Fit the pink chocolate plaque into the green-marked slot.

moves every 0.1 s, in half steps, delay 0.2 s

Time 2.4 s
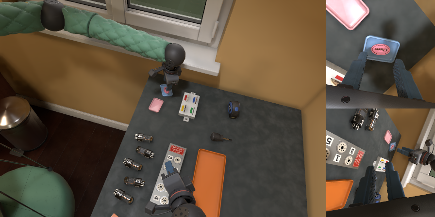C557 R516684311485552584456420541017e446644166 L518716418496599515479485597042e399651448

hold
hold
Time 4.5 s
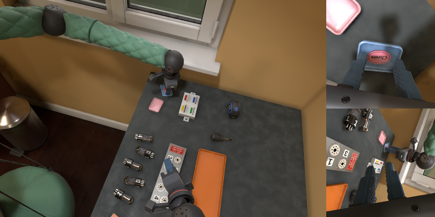C557 R516685314483547586456418537017e446647167 L518725420497599515482484597042e398656447

L498500494486500497500
L497502492480500497500
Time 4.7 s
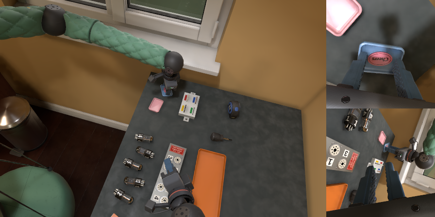C557 R516685313483547586456418537017e446647167 L519726419497599514482485597042e398656447

L498502494482500496500
L500500494486502497500
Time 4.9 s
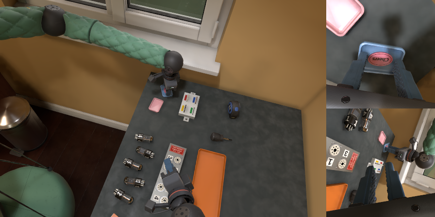C557 R516685313483547586456418537017e446647167 L519726419498599511481489598042e398657448

L499498496490500497500
L497498499
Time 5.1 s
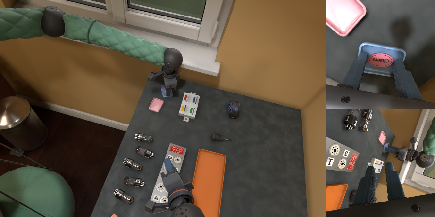C557 R516685314483547586456418537017e446647167 L519726418499600504481496598042e396659448

L496502501
L496504501
